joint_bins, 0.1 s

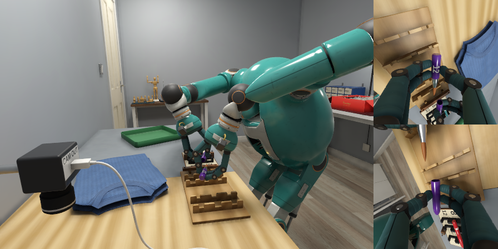R joints 108 8 -59 54 -84 93 -81, 448 187 91, -36 23 -90, 77 -47 -43, 10, tips 0 -13 145, 12 15 147, -12 14 147. L joints 130 101 -120 123 -93 41 16, 496 310 90, 37 -22 -90, 77 -47 43, 11, tips 0 14 145, 12 -14 147, -12 -14 146. Torso joints 387. Base. Camera 732 878 365, -31 -93 -21, -95 32 -4

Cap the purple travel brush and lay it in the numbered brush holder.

120 135 132 146 127 119 151 0 128 128 128 128 128 128 128 128 128 124 125 130 125 144 117 101 0 128 128 128 128 128 128 128 128 128 128 128 128 128
